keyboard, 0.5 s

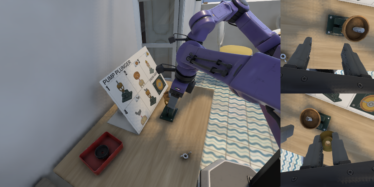R 151 330 568, -32 95 -1, -4 0 100, 21. L 105 382 445, -17 97 20, 51 -9 86, 59. Base. Camera 547, -6 60 80, 100 10 0

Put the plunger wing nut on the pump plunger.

R> a36 f23 s30 q4 j1 x21 L> d12 f59 s107 k4 q35 l9
